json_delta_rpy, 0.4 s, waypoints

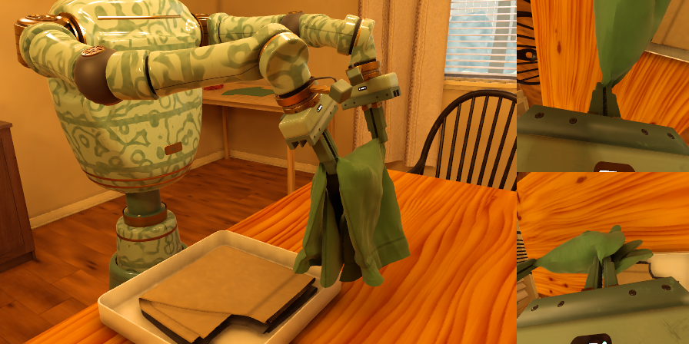R 662 -113 1095, 28 36 -89, 11 -93 -34, 5. L 657 101 1093, 30 0 -95, -95 2 -30, 3. Base. Camera 993 -770 1332, -57 76 -32, 81 59 -3

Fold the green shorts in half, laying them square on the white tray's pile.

{"right": {"position": {"x": 0.3, "y": 0.8, "z": 0.3}, "rotation": {"roll": 0.0, "pitch": 0.0, "yaw": -0.1}, "grip": 0.04}, "left": {"position": {"x": 0.3, "y": 0.9, "z": 0.1}, "rotation": {"roll": -0.1, "pitch": 0.0, "yaw": 0.0}, "grip": 0.04}, "base": {"forward": -13.9, "left": -71.5, "turn_left": -0.5}}
